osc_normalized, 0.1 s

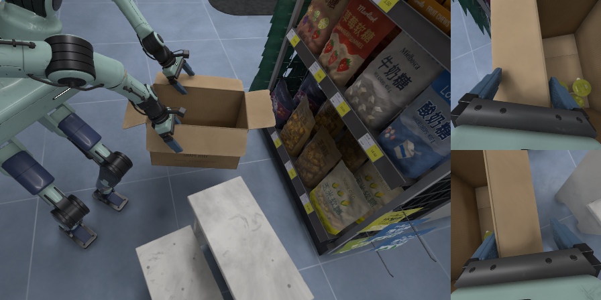R 245 303 439, 43 23 -87, 52 -85 3, 94. L 103 567 458, 48 34 -81, 27 -93 -23, 94. Camera 620 -229 1259, -20 57 -80, 86 48 13

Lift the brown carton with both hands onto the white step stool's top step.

[0.006, -0.008, 0.092, -0.002, -0.001, -0.037, -1.00, 0.045, 0.011, 0.094, -0.001, 0.002, -0.029, -0.99]
